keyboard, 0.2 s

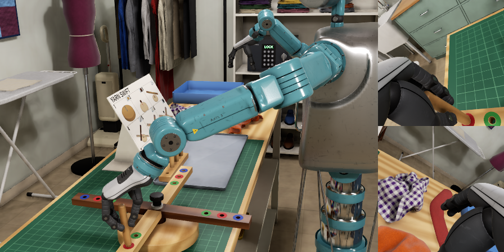R 217 348 1944, 0 100 0, -77 0 63, 96, tips 15 -12 123, 21 106 124, 4 106 125. L -154 492 884, 2 100 8, 97 -3 24, 8, tips 15 -33 124, 24 -56 126, 7 -54 125. Base. Camera 624, -1 30 95, 100 3 0

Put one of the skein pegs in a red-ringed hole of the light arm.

L> f4 x8
